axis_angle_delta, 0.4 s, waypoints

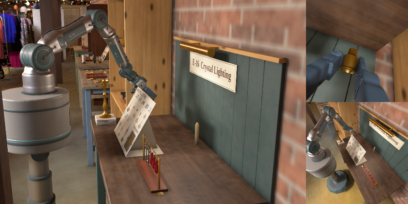R 762 182 173, 70 -10 -71, 14 99 0, 29. Base. Camera -264 -1781 681, 45 86 -24, 89 -46 0

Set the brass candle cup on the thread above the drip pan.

position: -12.2 6.0 10.4; rotation: -0.01 0.02 1.00 23.0; gripper: 2.3
base: 0.0 0.0 0.0
